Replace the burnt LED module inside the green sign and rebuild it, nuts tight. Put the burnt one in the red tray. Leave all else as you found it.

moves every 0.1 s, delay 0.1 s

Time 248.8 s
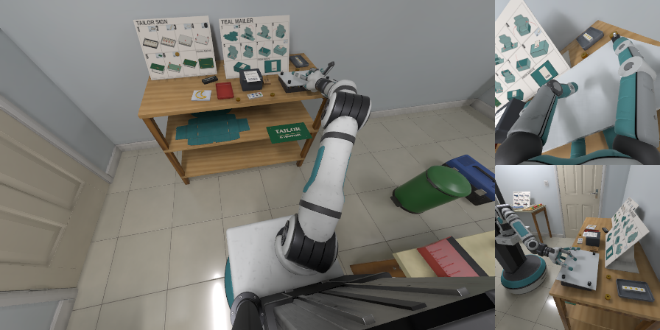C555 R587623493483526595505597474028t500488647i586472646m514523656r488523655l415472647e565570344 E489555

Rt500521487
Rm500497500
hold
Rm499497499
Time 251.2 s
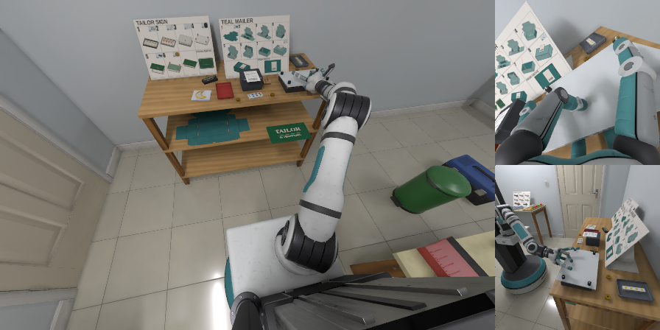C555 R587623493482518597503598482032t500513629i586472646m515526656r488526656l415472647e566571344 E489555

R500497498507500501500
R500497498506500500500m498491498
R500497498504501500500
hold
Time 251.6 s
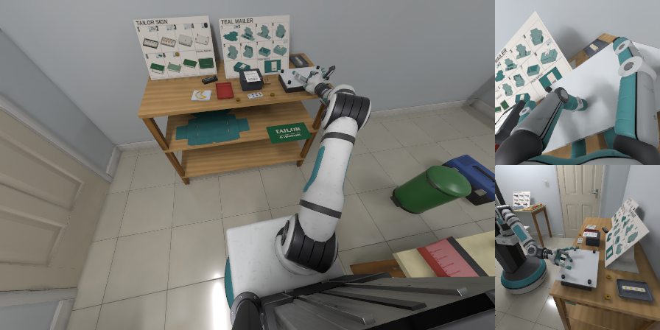C555 R587622492483510598502599490032t500513629i586472646m514526656r488526656l415472647e566571345 E489555

hold
hold
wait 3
R500495499
R500493498
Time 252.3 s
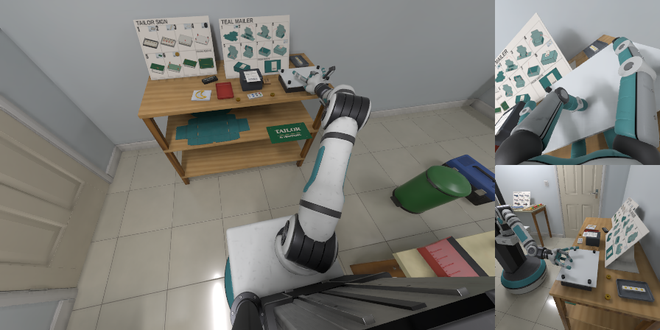C555 R587622492483510598502600490032t500513629i586472646m514526656r488526656l415472647e566571344 E489555

R500489498
R500487499
R500481499
R500478499
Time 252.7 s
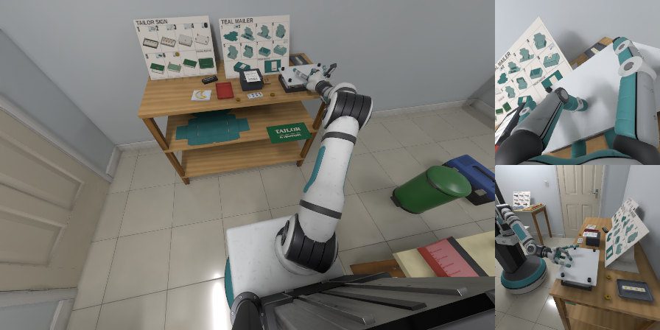C555 R588617492483510598502600491033t500514628i586472646m514526656r488527656l415472647e566569343 E489555

R500480499
R500486499
R500492499
hold
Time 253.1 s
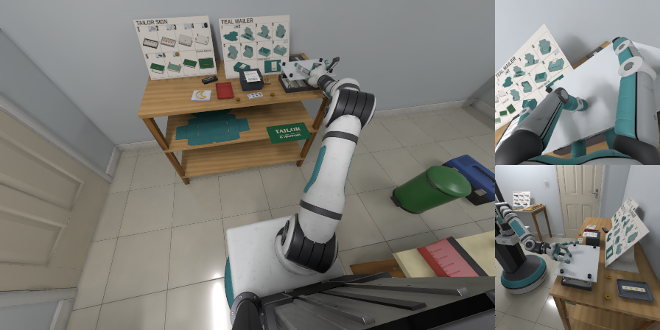C555 R588611492483510598502600491033t500514628i586472646m514526656r488527656l415472647e565567342 E489555

hold
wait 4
R498497495
R497494490
R496490482
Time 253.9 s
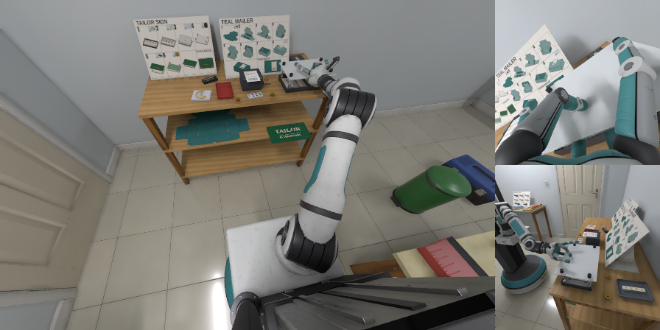C555 R587611491483510598502600491033t500514628i586472646m514526656r488527656l415472647e565565340 E489555

R496488474
R494485466
R492483462
R492484465500499500500
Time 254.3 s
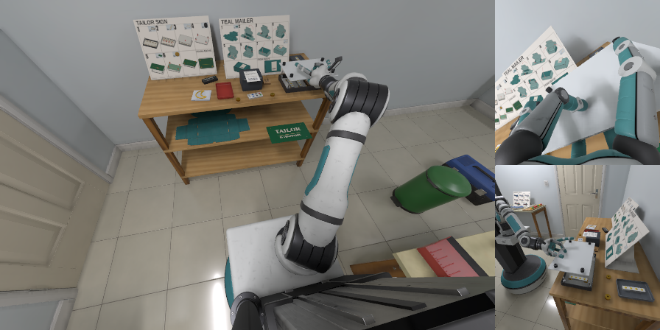C555 R585606479483509598502600491033t500514628i586472646m514526656r488527656l415472647e562552331 E489555

R494487471
R496491480
R497494488
R498497494
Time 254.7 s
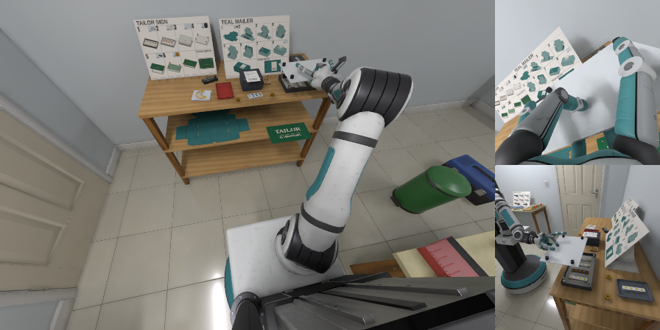C555 R583601469483510598502600491033t500514628i586472646m514526656r488527656l415472647e560546324 E489555

R500497498
hold
hold
hold
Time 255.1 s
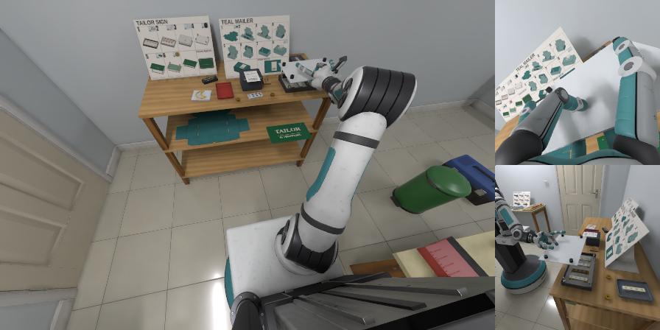C555 R583601468482510598502600490033t500514628i586472646m514526656r488527656l415472647e560546323 E489555

B501504500
B502511500
B503520500
B504528500
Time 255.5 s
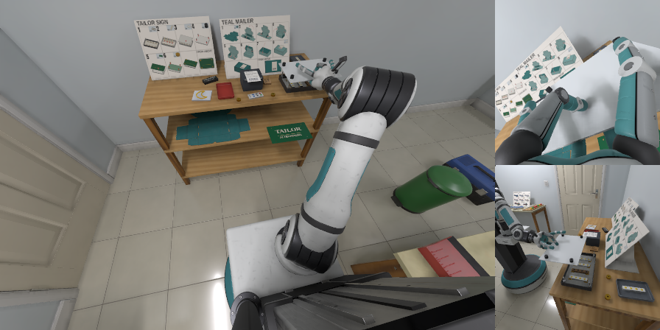C555 R583601468482510598502600490033t500514628i586472646m514526656r488527656l415472647e558546323 E488555

B505535500
B506542499
B507548499
B508554500
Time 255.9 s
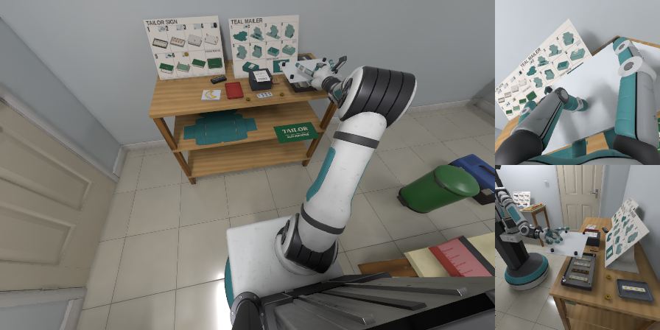C555 R582601468482510598502600490033t500514628i586472646m514526656r488527656l415472647e559546323 E489555

B509559500
B509563499
B510566499
B510568500
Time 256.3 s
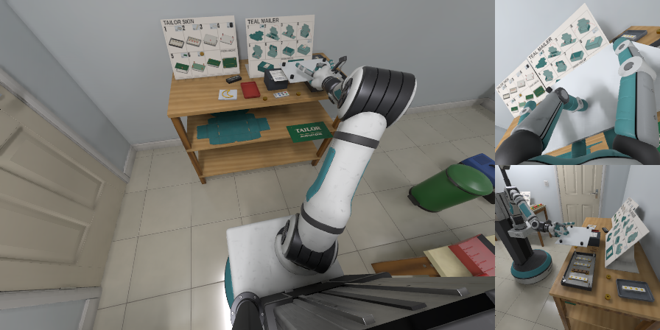C555 R583601468482510598502600490033t500514628i586472646m514526656r488527656l415472647e556546323 E489555

B510570500
B510570499
B511569499
B510568500
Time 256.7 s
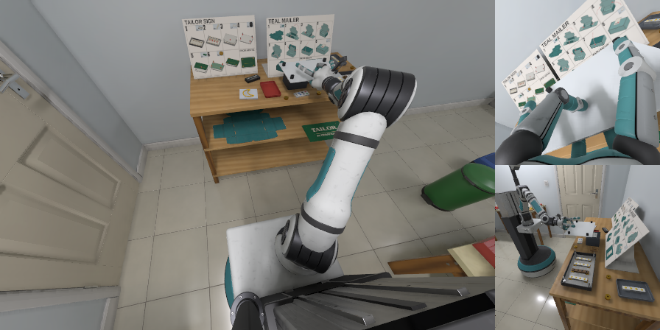C555 R583601468482510598502600490033t500514628i586472646m514526656r488527656l415472647e556546323 E489555

R500499499 B510566500
B509562499
B509558499
B508553500
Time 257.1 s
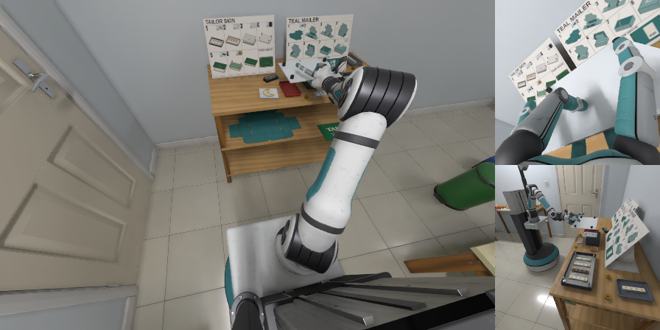C555 R583601468482510598502600490033t500514628i586472646m514526656r488527656l415472647e557546323 E489555

B507547500
B506540499
B505533499
B504526500
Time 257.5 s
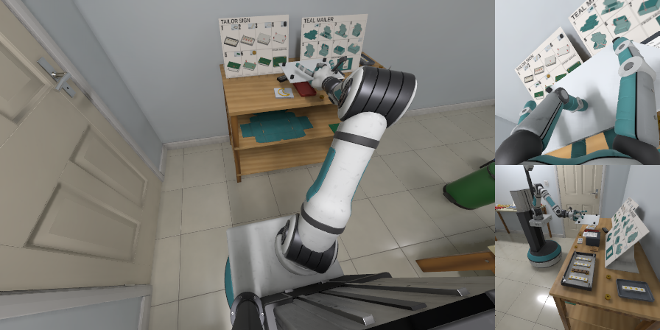C555 R583601468482510598502600490033t500514628i586472646m514526656r488527656l415472647e560546323 E489555

B502518500
B501510500
hold
hold
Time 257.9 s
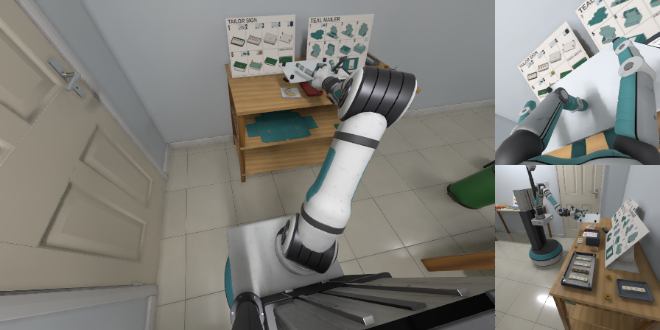C555 R583601468482510598502600490033t500514628i586472646m514526656r488527656l415472647e560546323 E489555

hold
hold
hold
R496499497
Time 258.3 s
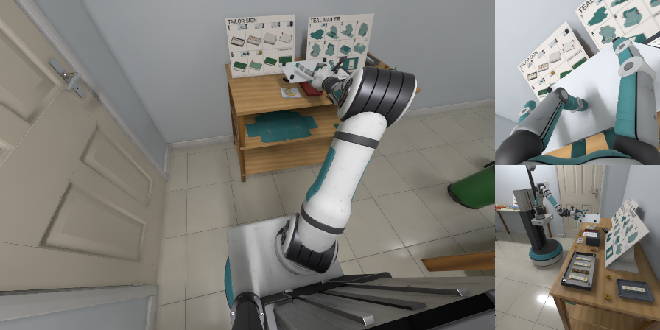C555 R583601468482510598502600490033t500514628i586472646m514526656r488527656l415472647e560546323 E489555

R492501495
R484504491500499500500
R477506488500498500500
R468508484501497500500
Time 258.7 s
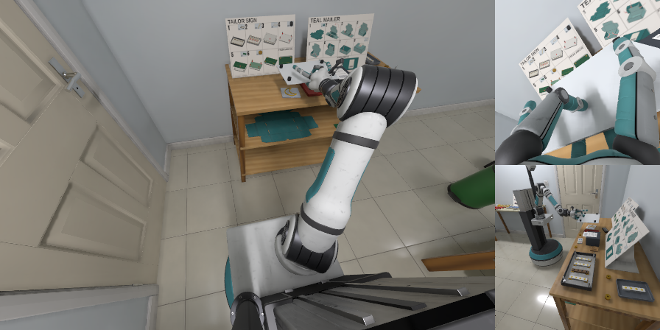C555 R576603465481510598502599490033t500514628i586472646m514526656r488527656l415472647e557544322 E489555

R461511480501497500500
R455514477500497500500
R453514476500497500500
R451514475500496501500
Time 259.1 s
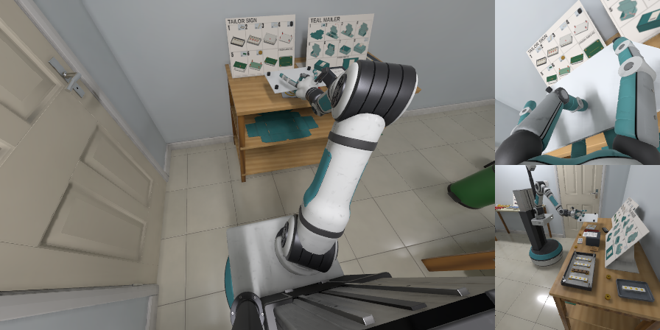C555 R560608457478510597503599490033t500514628i586472646m514526656r488527656l415472647e553541318 E489555

R451515475500496501500
R452515475500496500500
R452515475501496500500
R455514477501496501500
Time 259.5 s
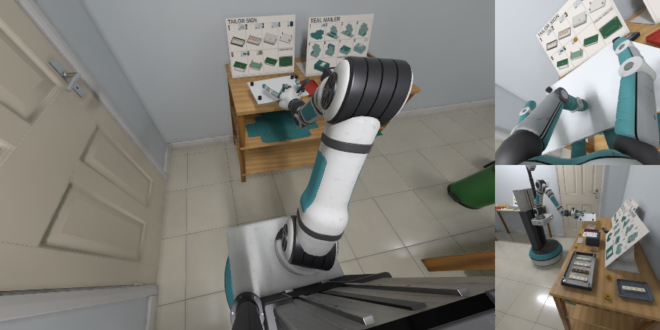C555 R536616445472510595503599490033t500514628i586472646m514526656r488527656l415472647e545537314 E489555

R459513479500497501500
R466510482500497500500
R474508486501497500500
R483505491
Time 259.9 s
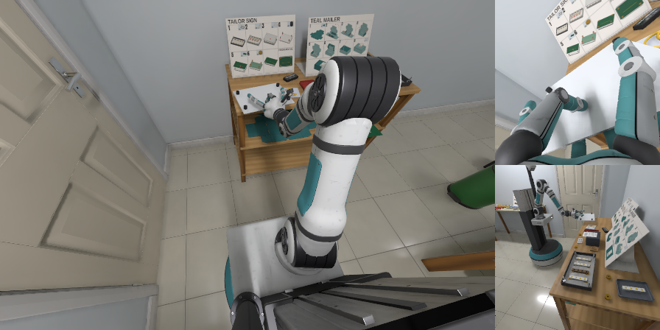C555 R522621438469510594503599490033t500514628i586472646m514526656r488527656l415472647e541536313 E489555

R490503494
R496499497
hold
hold
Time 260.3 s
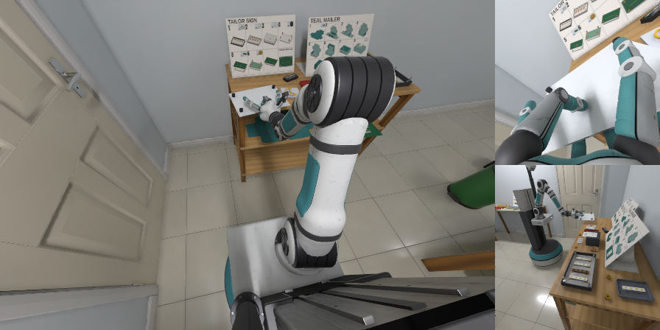C555 R518622436468510594503600490033t500514628i586472646m514526656r488527656l415472647e539536313 E489555

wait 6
R501499499
hold
hold
hold
R501502499
R501507499
R502515499500500501500
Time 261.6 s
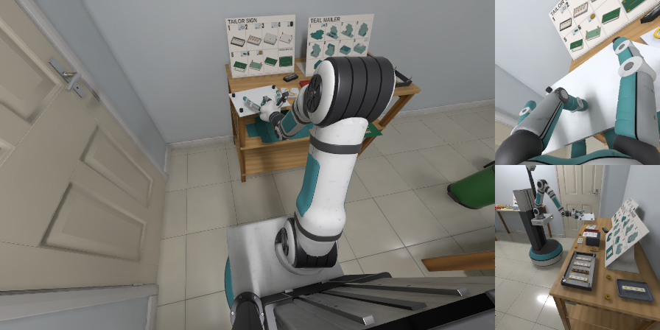C555 R518623436467510594503600490033t500514628i586472646m514526656r488527656l415472647e539537314 E489555

R502519498
R502517498
R501512499500499500500
R501508499
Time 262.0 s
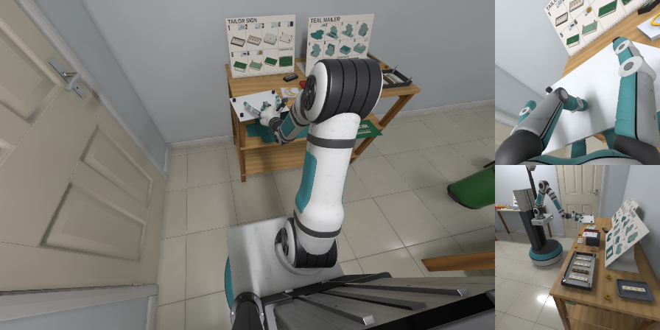C555 R519631436467510594502599490033t500514628i586472646m514526656r488527656l415472647e539540319 E489555

R501505499
hold
hold
hold
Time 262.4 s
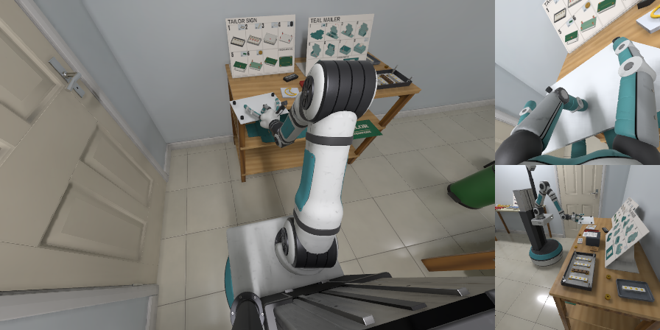C555 R519634436467511594502599490033t500514628i586472646m514526656r488527656l415472647e540541322 E489555

Rt500483515m499500500r500499500
Rt500477514m500499500r500499500
Rt500478512m500499500r501500500
Rt500480506m500499500
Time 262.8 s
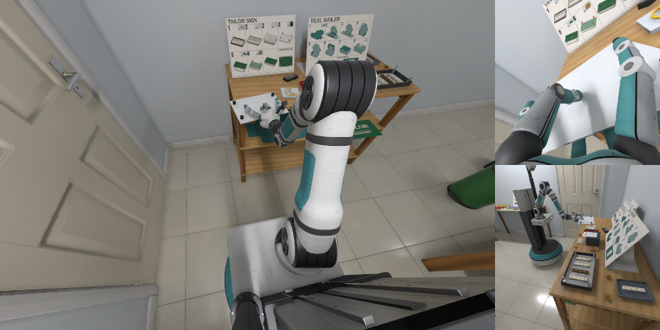C555 R519633436467510594502599490027t500496641i586472646m515527656r487528656l415472647e540541322 E489555

Rt500492502
Rt500498500r500499500
Rt500503499
hold
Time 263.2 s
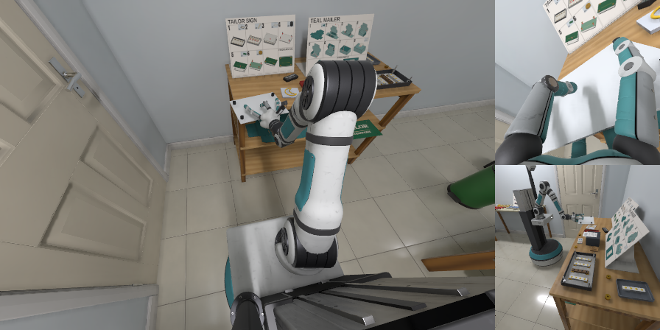C555 R519633436467510594502599490035t500486643i586472646m515528657r488528656l415472647e540541322 E489555

hold
R500501499
R499504497500501499500
R501505494
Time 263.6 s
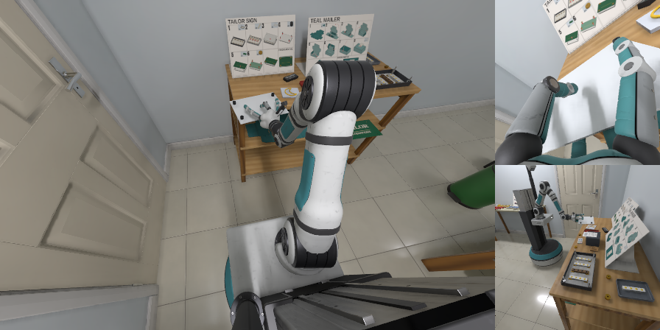C555 R519634435467510594503599490033t500487643i586472646m515527657r488528656l415472647e539542322 E489555

R503505490
R507503481t500498502
R510501473t500497503
R512499466t500497503
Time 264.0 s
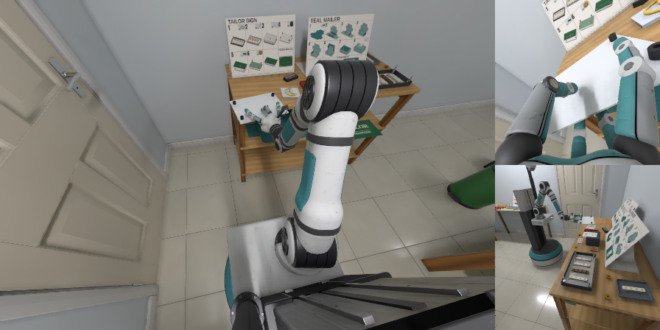C555 R520636429468510594503599490034t500486644i586472646m515527657r488528656l415472647e540541321 E489555

R513499464
R511499470
R507500479
R504500490
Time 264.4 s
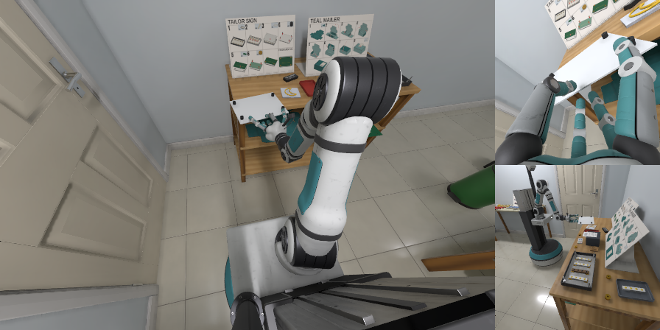C555 R525636415468511594503599490035t500484647i586472646m515527657r488528656l415472647e542537314 E489555

hold
hold
hold
R500499499
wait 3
Rt500496501i501500500m502502500r498502500l498500499
Rt500479506i509498496m511513501r488513501l491497496
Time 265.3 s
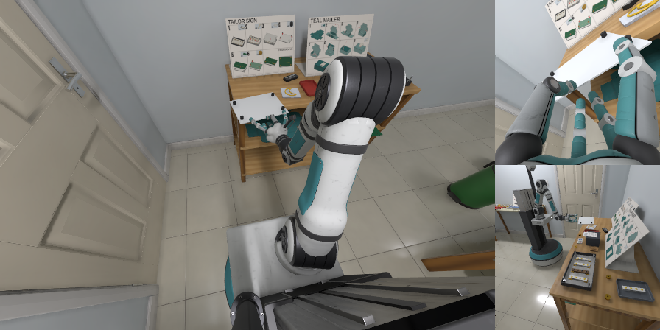C555 R525636415468510594503599490035t500484647i586472646m515527657r488528656l415472647e543537314 E489555

Rt500453507i514496493m525530498r474529498l482494490
Rt500441501i516495490m531537493r467536493l484495490
Rt500452495i513496492m527533490r471533490l487496491
Rt500472493i512496491l488496491
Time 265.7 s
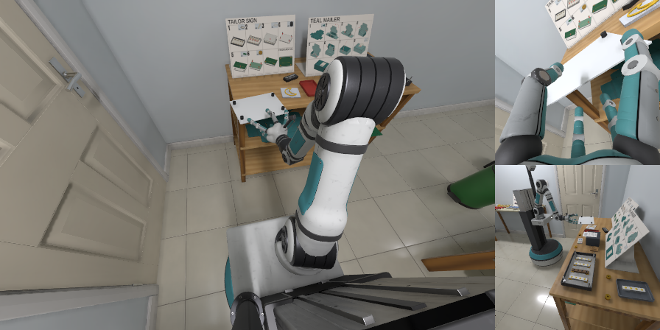C555 R525636415468510594503599490123t500430653i600468639m540556654r461556654l398467638e543537314 E489555

Ri509497493m509512494r491511494l490497492
Rt500494498i507498494m504505497r496505497
hold
Ri502499498
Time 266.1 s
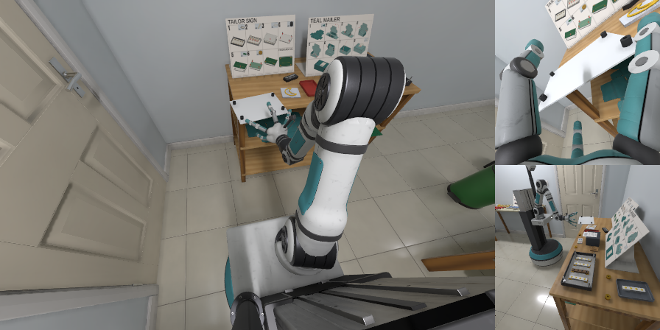C555 R525636415468510594503599490158t500411647i611464630m552572647r448572647l387464629e543537314 E489555

hold
R502500498499499498500t500505500m498497500r502497500
R504501495497498494500t500508500m496494500r504494500
R507503491493496488500t500511500m495492500r506492500
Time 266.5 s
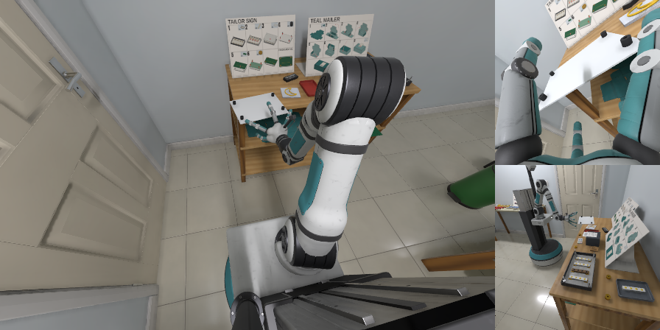C555 R526636414467512594504599489158t500411647i613463629m552572647r448572647l387464629e543536313 E489555

R510505486489492481500t500510500m494492500r506491500
R513507483487489477500t500508500m494492500r506491500
R514508482486487476500t500506500m494492500r506491500
R513508483486487477500t500505500m494491500r506491500
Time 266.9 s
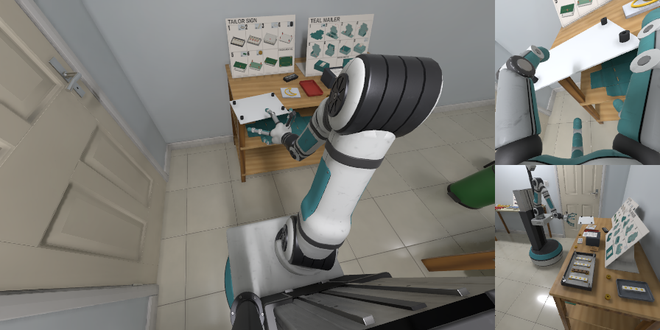C555 R529639409463533587531593478136t500424647i613463629m545561647r456561647l387464629e544532302 E489555

R512507485487487479500t500505500m494491500r507491500
R511507486488487480500t500506500m493491500r507491500
R510506487489487482500t500507500m493491500r507491500
R509505489489487483500t500508500m493491500r507491500
